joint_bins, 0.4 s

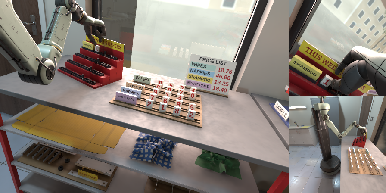R joints -52 28 109 -27 -85 22, 558 466 1047, 33 11 -94, 89 31 35, 7, tips 19 37 149, 21 75 150, 9 51 87, -13 49 79. Torso joints 624. Base. Camera 173 -541 1269, 55 70 -46, 82 -56 14

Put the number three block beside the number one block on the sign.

158 126 166 160 103 89 24 128 127 128 127 131 128 128 129 130 128 128 129 128 128 128 128
